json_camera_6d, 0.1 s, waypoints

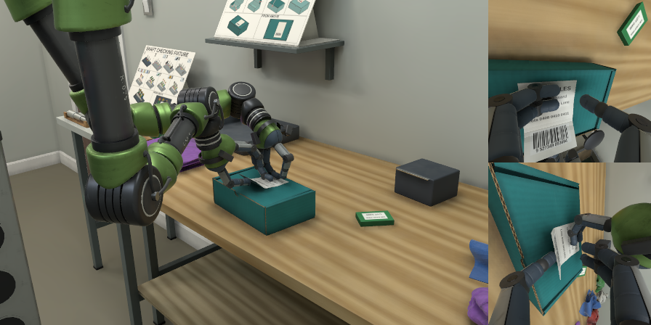R 16 21 1252, 67 39 63, 47 -88 4, 36, tips 0 -27 146, 12 26 147, -12 26 147. L 89 43 1282, 28 96 4, 50 -11 -86, 26, tips 0 22 129, 12 -21 131, -12 -21 131. Base. Camera 575, -4 -94 -35
{"right": {"position": [0.016, 0.021, 1.252], "rotation": [-0.569, -0.268, 0.778, 0.475, -0.879, 0.044], "gripper": 0.036, "thumb": [0.000, -0.027, 0.146], "index": [0.012, 0.026, 0.147], "middle": [-0.012, 0.026, 0.147]}, "left": {"position": [0.089, 0.043, 1.282], "rotation": [0.818, -0.255, 0.515, 0.504, -0.111, -0.856], "gripper": 0.026, "thumb": [0.000, 0.022, 0.129], "index": [0.012, -0.021, 0.131], "middle": [-0.012, -0.021, 0.131]}, "base": [0.000, 0.000, 0.000]}

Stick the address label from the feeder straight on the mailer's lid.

{"right": {"position": [0.009, 0.024, 1.247], "rotation": [-0.568, -0.268, 0.778, 0.469, -0.882, 0.039], "gripper": 0.035, "thumb": [0.000, -0.026, 0.146], "index": [0.012, 0.026, 0.147], "middle": [-0.012, 0.025, 0.147]}, "left": {"position": [0.088, 0.052, 1.285], "rotation": [0.822, -0.248, 0.513, 0.496, -0.132, -0.858], "gripper": 0.032, "thumb": [0.000, 0.022, 0.129], "index": [0.012, -0.026, 0.134], "middle": [-0.012, -0.028, 0.133]}, "base": [-0.001, 0.000, 0.000]}
